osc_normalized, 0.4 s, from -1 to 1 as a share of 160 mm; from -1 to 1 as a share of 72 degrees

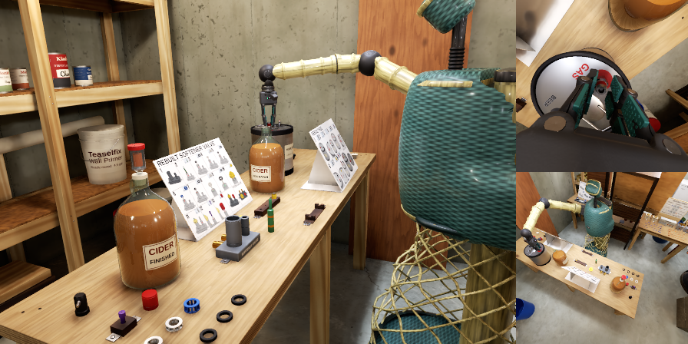R 911 -107 280, 0 0 -100, 68 74 0, 24. Base. Camera -308 1374 564, 64 -72 -27, -76 -65 -4

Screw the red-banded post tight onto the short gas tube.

[-0.001, 0.000, 0.000, -0.001, 0.005, 0.623, 0.56, 0.000, 0.000, 0.000]
